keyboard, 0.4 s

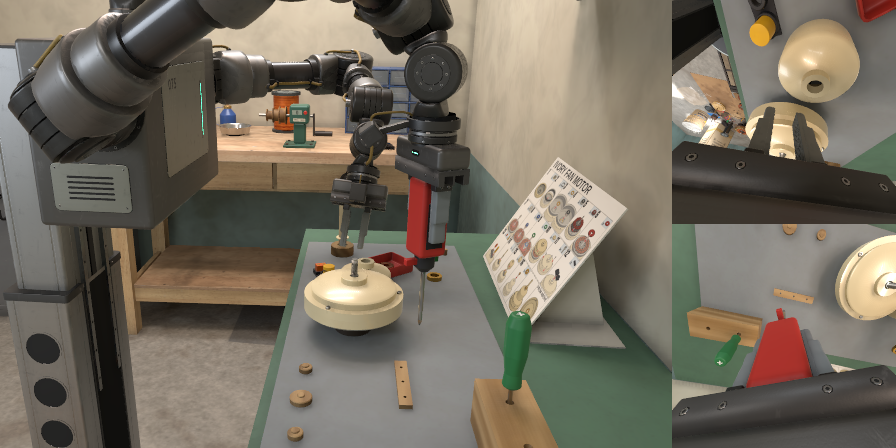R 128 255 748, 0 100 0, -40 0 92, 42. L 39 404 1093, -15 90 -41, 98 8 -16, 24. Base. Camera 539, 1 32 95, 100 -2 0

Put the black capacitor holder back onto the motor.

R> d4 f3 s94 e15 x12 L> a23 f3 w35 i11 q10 l1 z9
